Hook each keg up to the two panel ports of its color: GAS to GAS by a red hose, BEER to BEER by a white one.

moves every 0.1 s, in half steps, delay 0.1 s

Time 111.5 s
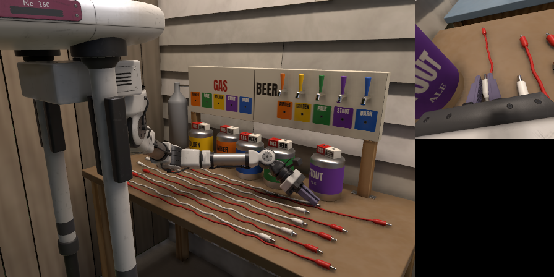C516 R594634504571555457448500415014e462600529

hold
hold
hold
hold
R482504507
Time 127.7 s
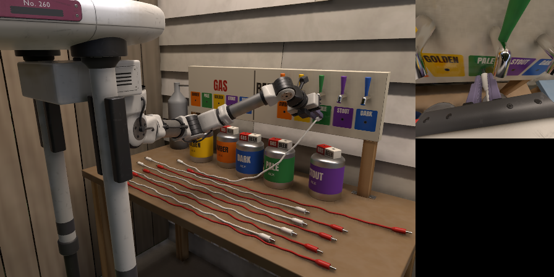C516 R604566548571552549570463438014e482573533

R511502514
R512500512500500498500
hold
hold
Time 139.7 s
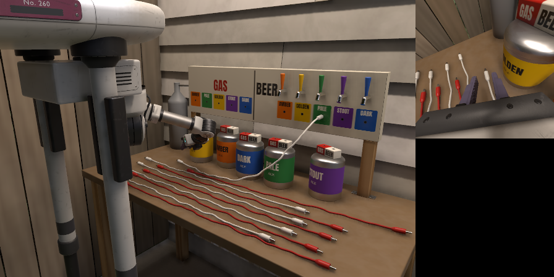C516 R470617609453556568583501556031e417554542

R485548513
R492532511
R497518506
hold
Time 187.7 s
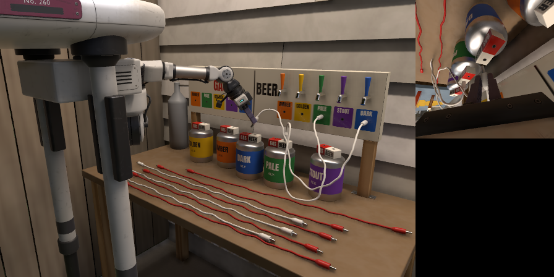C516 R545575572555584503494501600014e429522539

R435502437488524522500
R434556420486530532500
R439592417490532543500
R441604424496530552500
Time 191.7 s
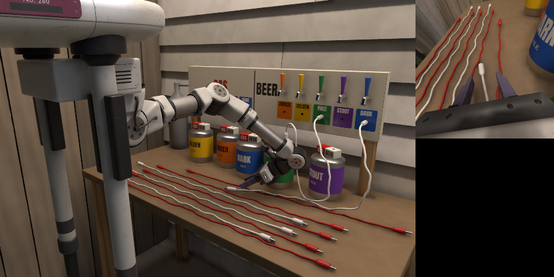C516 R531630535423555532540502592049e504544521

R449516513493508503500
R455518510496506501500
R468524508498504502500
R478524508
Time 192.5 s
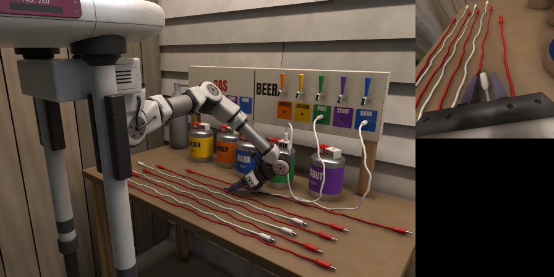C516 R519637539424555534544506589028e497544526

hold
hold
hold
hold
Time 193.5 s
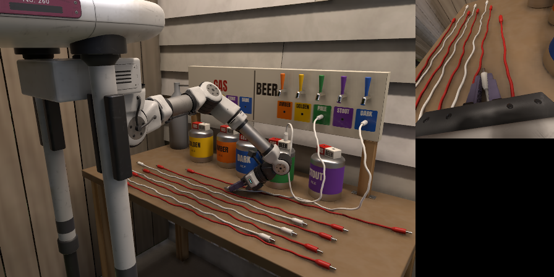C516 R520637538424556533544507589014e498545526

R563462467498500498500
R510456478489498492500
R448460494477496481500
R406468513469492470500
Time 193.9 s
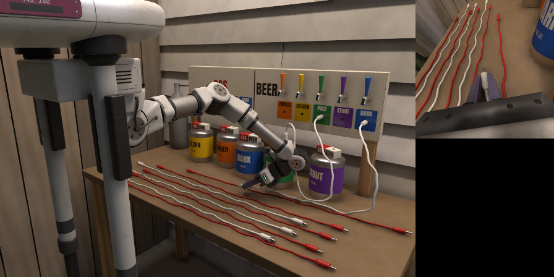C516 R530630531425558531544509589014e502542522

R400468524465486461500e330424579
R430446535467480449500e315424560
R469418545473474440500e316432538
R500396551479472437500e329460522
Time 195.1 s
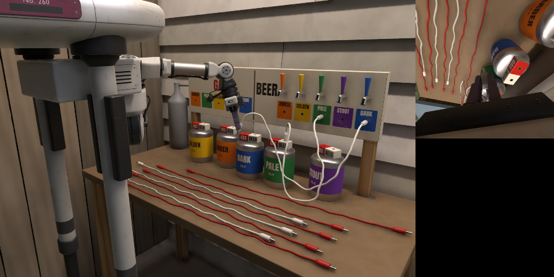C516 R530579561530595492510506599014e428520538

R567478554507478465500e505514505
R552512534505484476500e511512506
R535538517502492488500
R522544504
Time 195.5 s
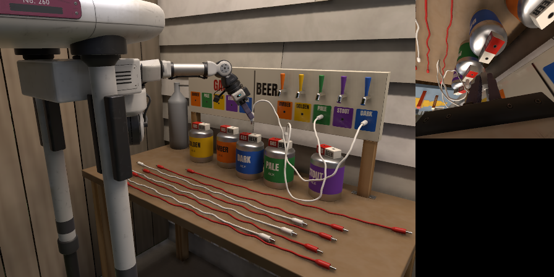C516 R544573572553585501495502600014e429524540

R512536500
R506520499
hold
hold
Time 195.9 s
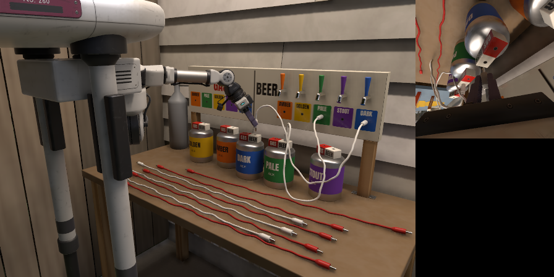C516 R547580572555584502494502600014e431527541

hold
hold
hold
hold
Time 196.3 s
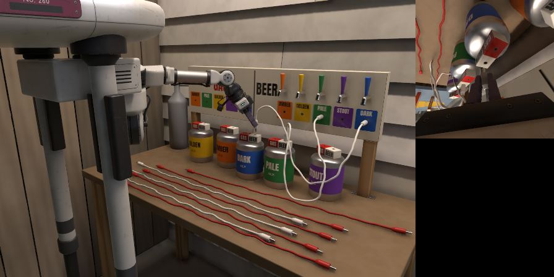C516 R547581572555584502494502600014e431527541

hold
R493508507
R490514512
R492512511
R499508504
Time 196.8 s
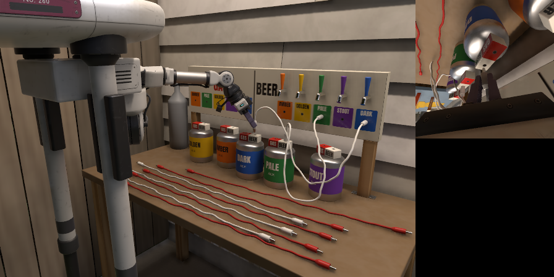C516 R546582574555584502494502600014e430528541

R506510499
R511516498
R506520499
R500518500
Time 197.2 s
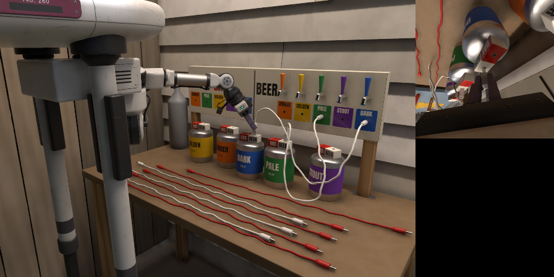C516 R547585574555584502494502600014e431529542

R498516500
R498518500
R498516500500500502500
R498514500
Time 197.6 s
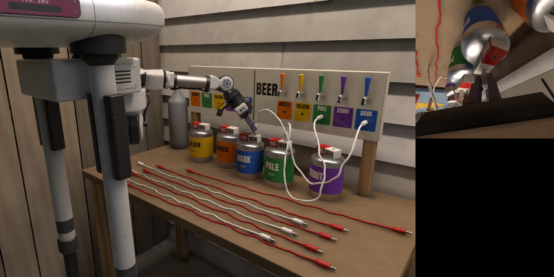C516 R547586574556583502494501600014e431530542

hold
hold
R498524500499500504500
R500538500499500506500
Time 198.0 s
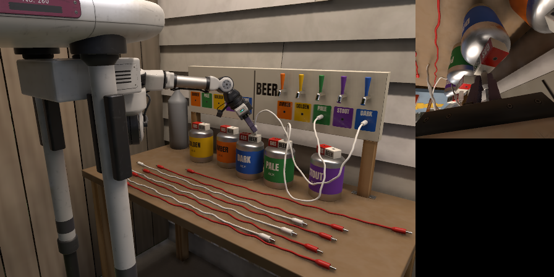C516 R547587574556583503494501600014e430530542

R500548500
R500554500
R500550500497500507500
R500544500
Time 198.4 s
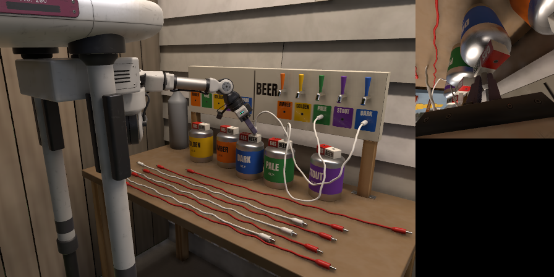C516 R547589574557582503494500600014e431531542

R498530500497500507500
R498514500497500506500
R498504500
R498496500
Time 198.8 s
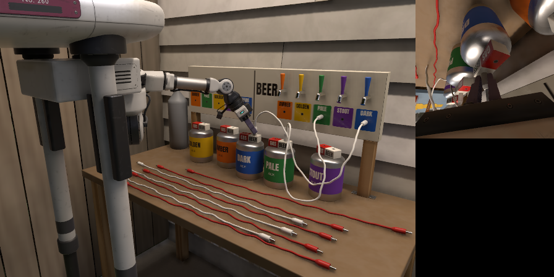C516 R547589574556583503494501600013e430531542

hold
R498494498500500502500
hold
hold
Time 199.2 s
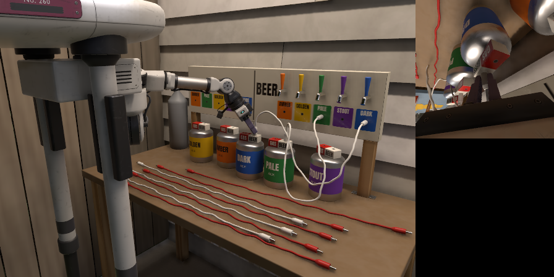C516 R547589574555583503493501600013e431530542

R498496500500500500515
hold
hold
hold
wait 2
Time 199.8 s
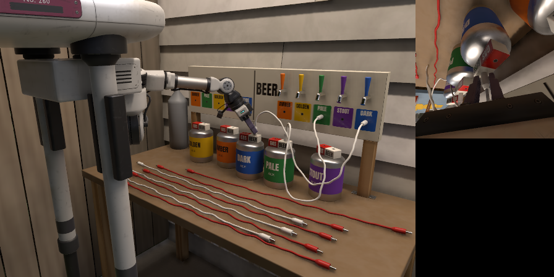C516 R547588574555583503493501600028e431530542

R498496500
R492474498
R482448499500502502500
R458426496499510506500
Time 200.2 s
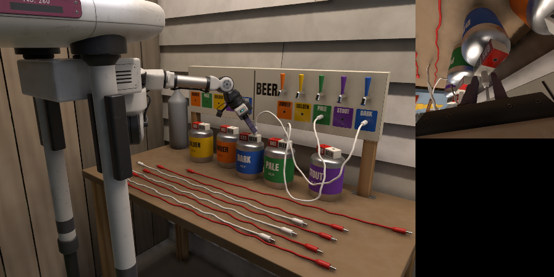C516 R546586574555584503493501600028e430529542

R430422493499518514500
R398448491501534527500
R374482486503550537500
R363512482509560540500e460492486
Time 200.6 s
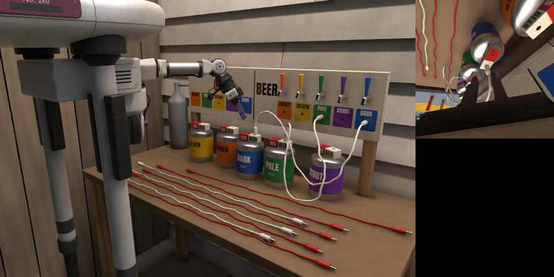C516 R532572573546589496507500600028e424522538

R365532480513562539500
R384564480517556540500e461514492
R406590482522546543500e476520499
R434604495529530552500e513508507
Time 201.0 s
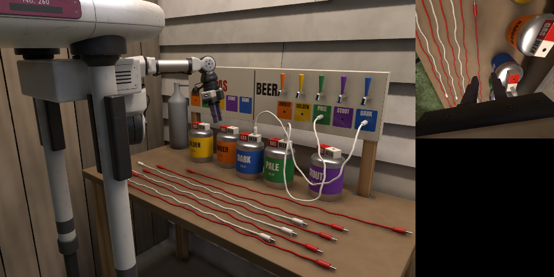C516 R506578569517598492547499588028e415521536

R451600509537516560500e550506518
R466592518543508563500e579506523
R471586523543504561500
R475582526543500561500
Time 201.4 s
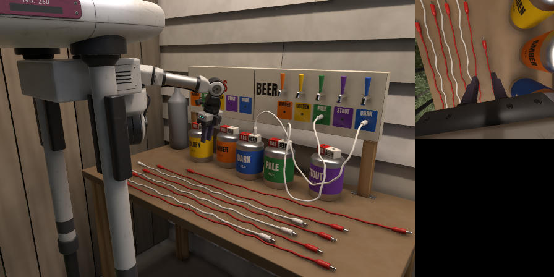C516 R494599570477596516560501580028e423524539

R475580526544500559500
R477578524541502553500
R479574523534502545500
R481568517523500529500
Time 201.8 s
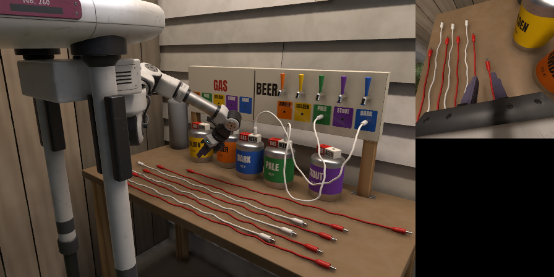C516 R489616575442570542560502580028e446529542

R481560513511500514500
R484546511
R490532508
R495516503500500500500
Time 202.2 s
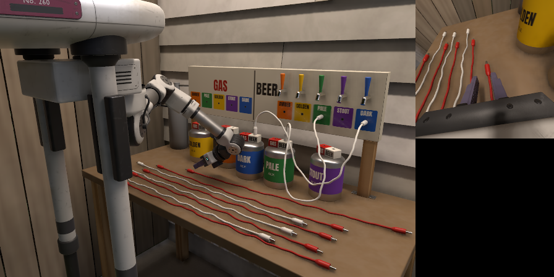C516 R485628578433556549560502580028e454539544

hold
hold
hold
hold
R487508516
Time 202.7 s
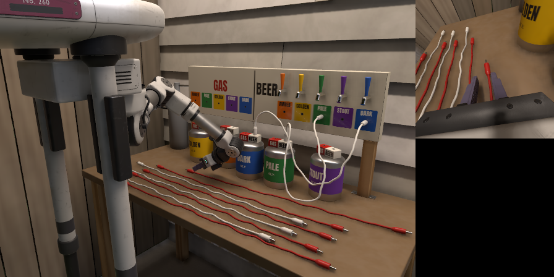C516 R484630579433556549560502580028e454540544

R472516529500502500500
R465520534
R470520529
R477522522
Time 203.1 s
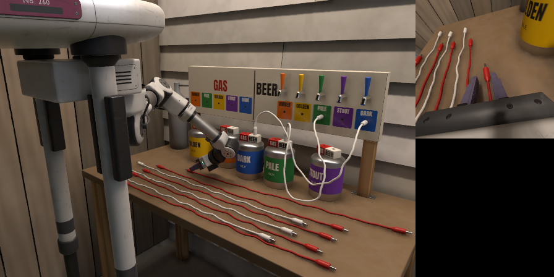C516 R480633583434556550561502579028e451541544

R483524513
R491516506
hold
hold
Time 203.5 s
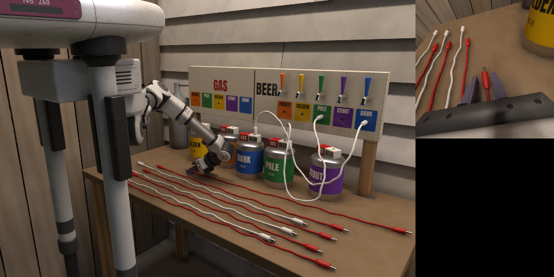C516 R476637586434556550561502579028e450544545

R500502502500500500472
hold
hold
hold
hold
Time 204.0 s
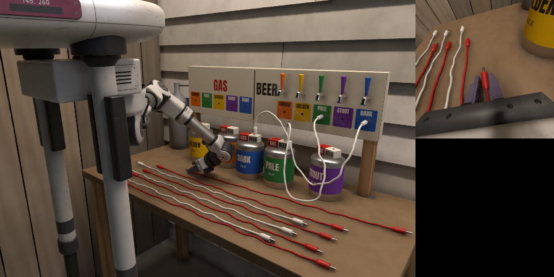C516 R476637587434556550561502579015e450544545

hold
hold
hold
R505476495
R514446492495500495500
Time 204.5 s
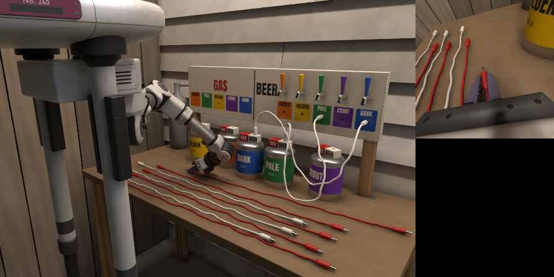C516 R476637587434556550561502579013e450544545

R521414496483500481500
R522396500470500464500
R521392508460498452500
R522394512454496442500
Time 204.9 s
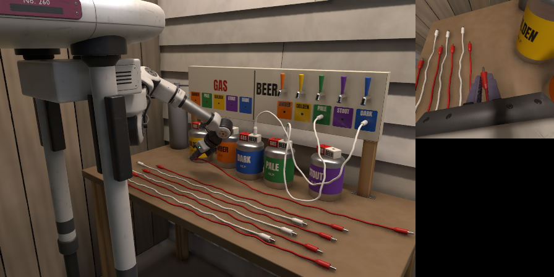C516 R480618586445573540561502579013e441531543

R528396514452496440500
R535392511453494438500
R546388505453490438500
R557384501455486438500
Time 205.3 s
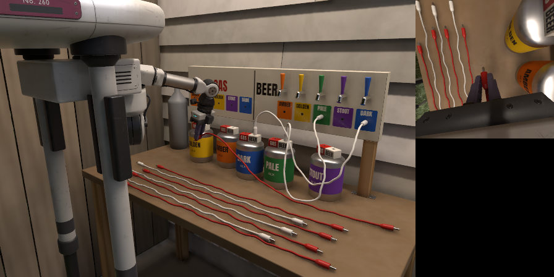C516 R487596588481598509559504580013e423523538

R574384496459478439500
R587390490465470440500
R607414482472458446500
R621442476480448453500
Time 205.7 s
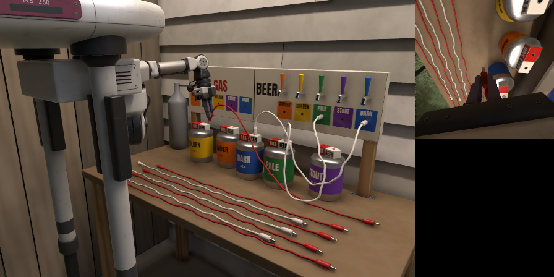C516 R503572587525595483546504589013e420526539

R621476472490442466500e492512500
R611502472499444475500
R594520475501452484500
R575532482502462488500
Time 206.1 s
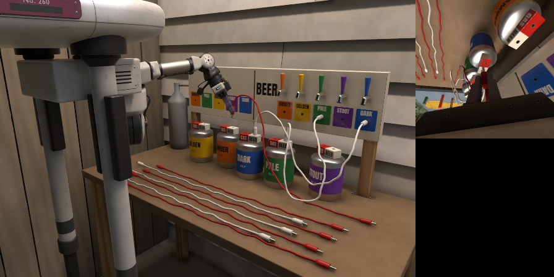C516 R527568581551586493509502600014e420528539

R553546490503476493500
R535552497503488496500
R520546500
R513534498
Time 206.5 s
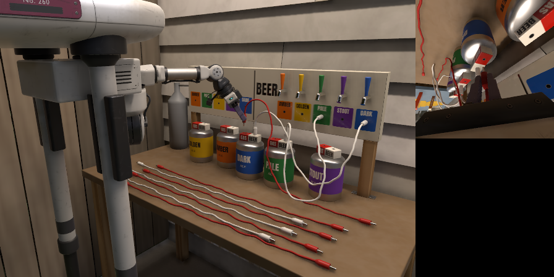C516 R537577580555584503494501600014e423528540

R506518499
hold
hold
hold
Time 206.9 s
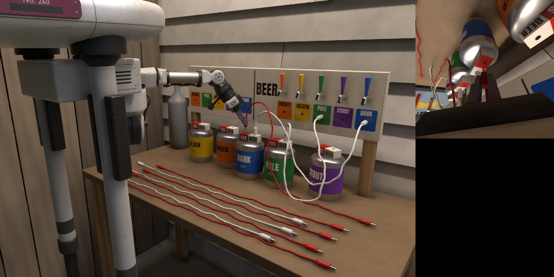C516 R538581579555584503494501600014e424529541

hold
hold
hold
hold
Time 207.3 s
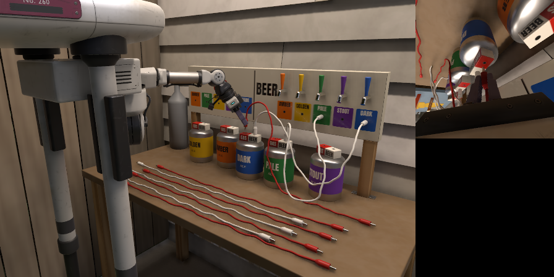C516 R538581579555584503494501600013e424529541

R495508503
R493516507
R499522506
R507524503
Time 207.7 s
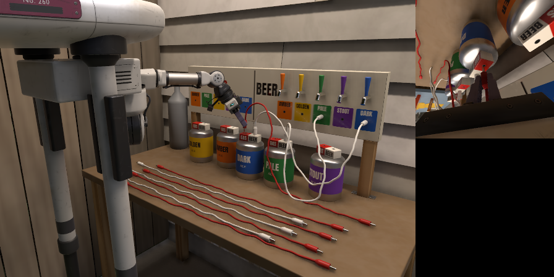C516 R537583580555584503494501600013e424530541

R508522500
R500520500
R496520499
R494518499
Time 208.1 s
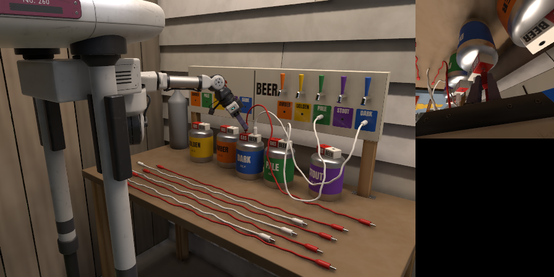C516 R539586581556583503494500600013e424532541

R494518499
hold
hold
R498526498497500506500
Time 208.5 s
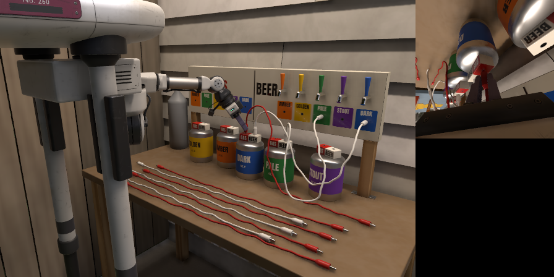C516 R539587581557582503494500600013e424533541

R500540498497500507500
R500552498
R500560498496500509500
hold
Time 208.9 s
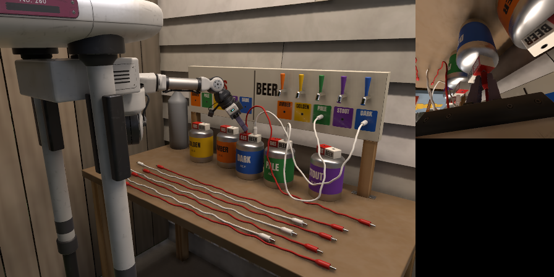C516 R538587581557582504493500600014e424533542

R502546498
R502532500497502507500
R500516500
R500506498497500506500
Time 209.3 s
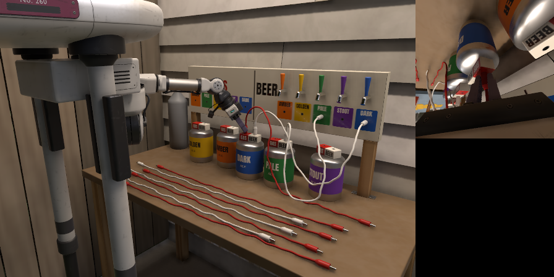C516 R538588581557582503494500600013e424534542

R500498498
R502496498
hold
hold
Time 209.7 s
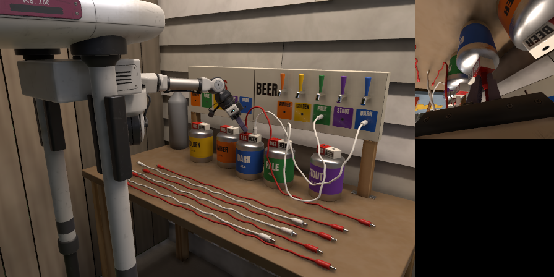C516 R538588581555583503494501600014e424533541

R500496498500500502514
hold
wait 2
R500498500
hold
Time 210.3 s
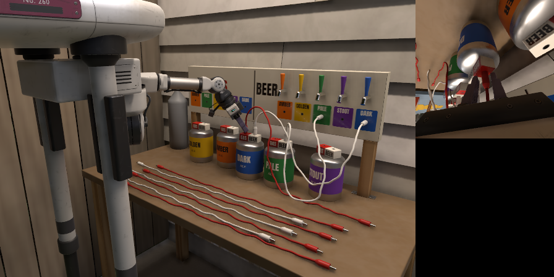C516 R539588580555583503494501600028e425532541

R496488501
R488462500e489492496
R478434490500506500503
R466414473499518504500
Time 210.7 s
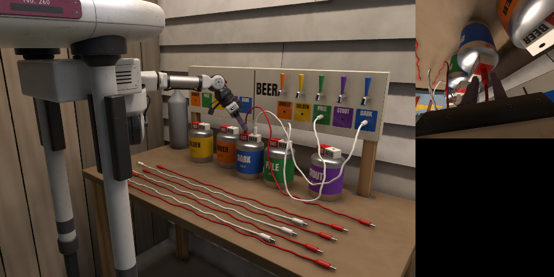C516 R537584580555584503494501600028e424531541

R463416448502536509500
R462438419506556513500
R466462404507568516500
R466474400510572514500
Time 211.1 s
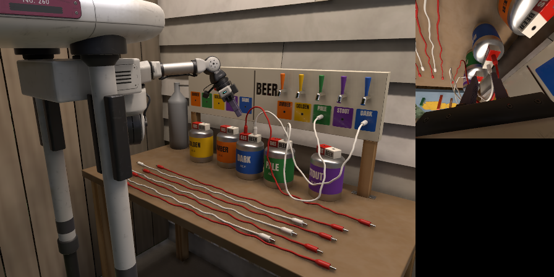C516 R530568570549587492518499598031e420526538

R473484399512574512500
R480492401512574512500
R494504403514574511500
R506514405515572509500
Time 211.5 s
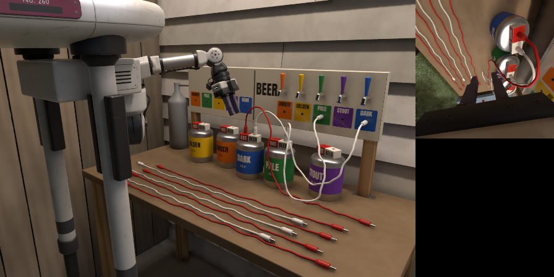C516 R524564550532592478565495576031e420523538

R516522407517572507500
R524528409517572505500e557508513
R531536410518572503500e564514514
R539542414518572501500
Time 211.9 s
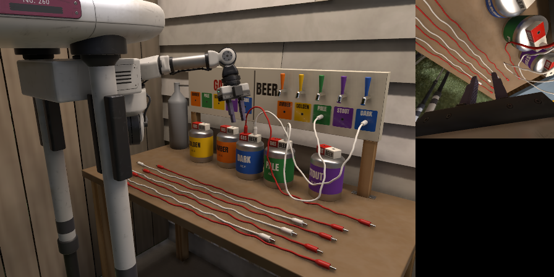C516 R526568530515596477594493532031e429523540

R547546413518570499500
R553550414517570495500
R559554416516570493500
R563558416516570491500
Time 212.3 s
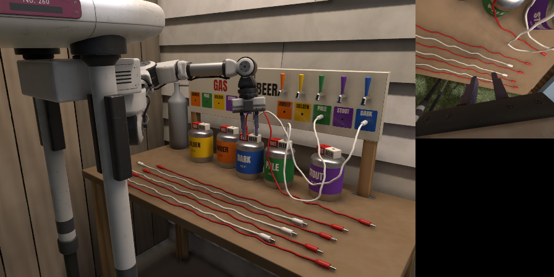C516 R536578512506599485597491479031e445526541

R567560415516570489500
R570560414515570487500
R569560416513570484500
R571560416512570482500
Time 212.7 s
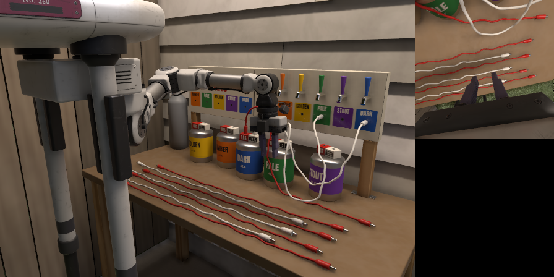C516 R550590494507599493573490433031e466531540

R573560416508570481500
R575560419506570479500
R575558425505570476500
R576556431503568472500
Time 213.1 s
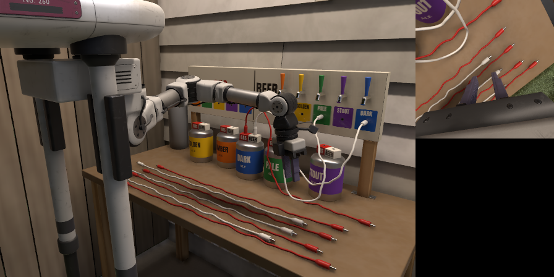C516 R565603476517598493529489405031e483539534

R578554442500566469500
R582550453496566467500
R588542476493562460500
R591534505488556455500
